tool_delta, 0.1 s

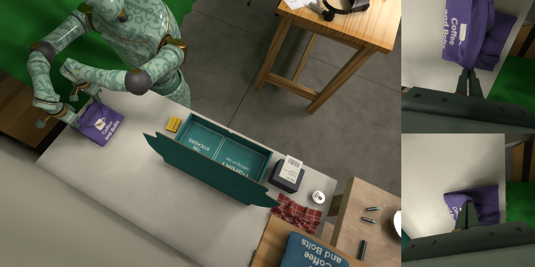R -545 949 443, 4 100 -2, -88 4 47, 2. L -474 948 578, 5 100 -2, -88 6 47, 6. Base. Camera 1864, 2 92 39, 100 -2 0

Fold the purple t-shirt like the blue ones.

R500498500500500500498 L499498500500500500501 B500500500
